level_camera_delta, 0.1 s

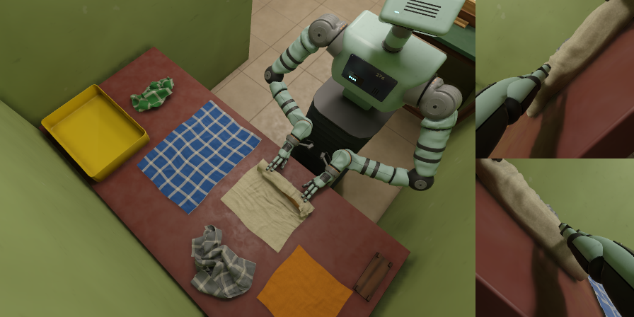R 197 1183 494, -32 88 -34, -61 -47 -64, 25, tips 46 87 62, 23 121 81, 4 129 86. L 336 1186 365, -32 88 -34, 61 47 64, 23, tips 47 -87 62, 23 -118 85, 3 -127 87. Base. Camera 1178, 1 91 40, 100 -1 0

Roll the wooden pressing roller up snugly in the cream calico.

R496503496501500499496t499501500i499493507m500498502 L496502496501500499499t499500500i499498498m501503504 B500500500
